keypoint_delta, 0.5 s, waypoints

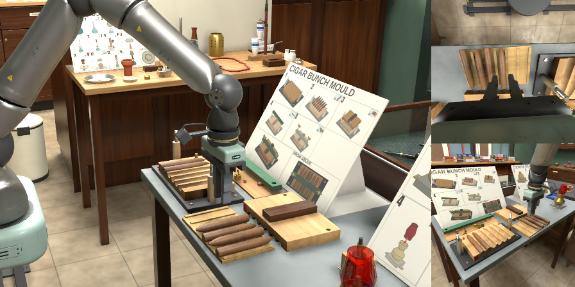R 15 526 1085, 0 100 0, -46 0 89, 22. Camera 612, 0 35 94, 100 0 0

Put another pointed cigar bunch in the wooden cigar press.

R500559497499500501501500502
